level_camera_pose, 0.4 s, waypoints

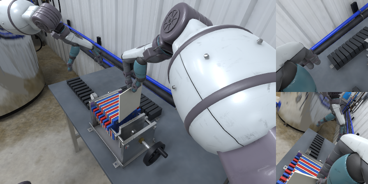R 5 288 426, -6 100 5, -65 -8 75, 0, tips 21 47 153, 25 65 155, 9 56 78. L -234 370 698, 1 100 1, -83 1 -55, 119, tips 21 20 148, 30 -136 150, 5 -136 151. Base. Camera 605, 5 59 80, 100 -9 0
R501572356494600505435492575000t500500500i500500500m500500500 L441593424501600501417501445119t500500500i500500500m500500500 B500500500

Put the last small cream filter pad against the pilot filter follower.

R501587357493600507437491577000t502513496i502488496 Li500500499
